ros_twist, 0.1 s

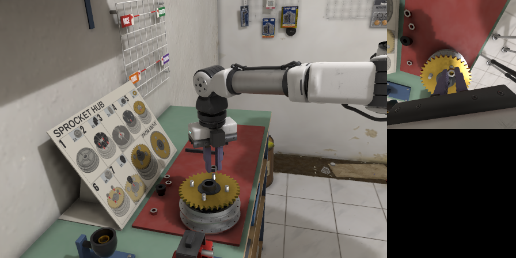R 585 329 129, 0 0 -100, -59 -81 0, 16. Base. Camera 193 902 558, 56 -71 -42, -80 -60 -5

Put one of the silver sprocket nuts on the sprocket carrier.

twist: {linear: {x: 0.000, y: 0.000, z: -0.020}, angular: {x: 0.00, y: 0.00, z: 0.00}}
gripper: {position: 0.007}
cmd_vel: {linear: {x: 0.000, y: 0.000}, angular: {z: 0.00}}
